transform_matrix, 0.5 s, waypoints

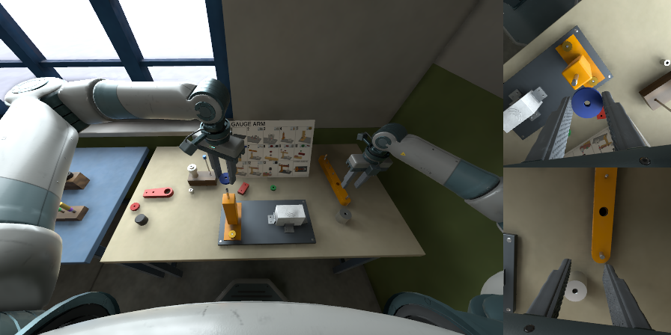R 532 -421 141, 0 0 -100, 2 -100 0, 46. L 458 84 298, 0 0 -100, 45 89 0, 43. Base. Head 0 50. Camera 133 -2 734, 64 0 -77, 0 -100 0
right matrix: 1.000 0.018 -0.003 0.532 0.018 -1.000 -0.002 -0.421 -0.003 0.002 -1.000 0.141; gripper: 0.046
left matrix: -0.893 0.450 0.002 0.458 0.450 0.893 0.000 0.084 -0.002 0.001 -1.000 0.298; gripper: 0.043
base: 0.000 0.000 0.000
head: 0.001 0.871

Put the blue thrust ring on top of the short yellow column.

right matrix: 1.000 0.018 -0.004 0.532 0.018 -1.000 -0.002 -0.421 -0.004 0.002 -1.000 0.141
left matrix: -0.893 0.450 0.003 0.436 0.450 0.893 -0.001 0.083 -0.003 0.000 -1.000 0.293; gripper: 0.033
head: 0.000 0.871
